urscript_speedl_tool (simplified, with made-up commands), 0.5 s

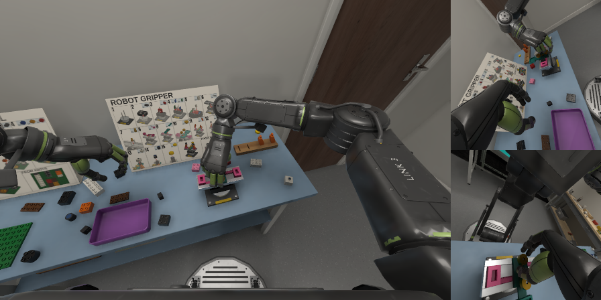R -13 453 277, -1 100 0, -31 -1 -95, 29, tips 15 25 124, 24 69 126, 6 69 125, -10 40 66, -21 39 59. L -304 365 237, 0 100 1, -77 0 -64, 31, tips 15 -24 124, 24 -70 126, 6 -70 125, -10 -40 66, -21 -39 59. Base. Head 0 49. Camera 1403, 0 75 66, 100 0 0

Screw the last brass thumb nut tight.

right: speedl(in_tool([-0.001, 0.001, 0.000, -0.01, 0.01, -1.02]), a=5)
right: rq_move(177)
right: set_thumb([0.000, 0.000, 0.000])
right: set_index([0.000, 0.000, 0.000])
right: set_middle([0.000, 0.000, 0.000])
right: set_ring([0.000, 0.000, 0.000])
right: set_little([0.000, 0.000, 0.000])
left: speedl(in_tool([0.000, 0.000, 0.000, 0.00, 0.00, 0.00]), a=5)
left: rq_move(172)
left: set_thumb([0.000, 0.000, 0.000])
left: set_index([0.000, 0.000, 0.000])
left: set_middle([0.000, 0.000, 0.000])
left: set_ring([0.000, 0.000, 0.000])
left: set_little([0.000, 0.000, 0.000])
set_base([0.000, 0.000, 0.000])
set_head([0.00, 0.00])
